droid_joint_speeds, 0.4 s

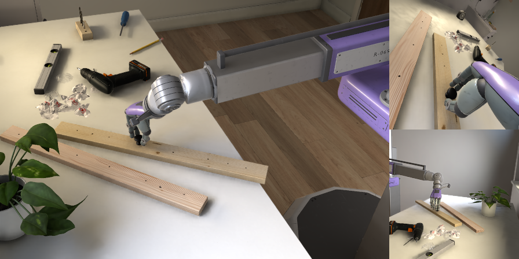R joints -84 84 253 -36 -72 76, 223 772 46, 0 -1 -100, 96 28 0, 28, tips 14 26 122, 21 70 124, 4 69 124, -13 64 120, -28 66 108. Torso joints 578. Camera -674 1044 842, 69 -34 -63, -41 -91 5

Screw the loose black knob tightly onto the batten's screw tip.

[0.28, -0.02, -0.109, 1.19, 0.96, -2.57, 0.65, 0.000, 0.000, 0.000, 0.000, 0.000, 0.000, 0.000, -0.002, -0.001, 0.000, 0.011, 0.000, 0.000, 0.009, 0.000, 0.000]
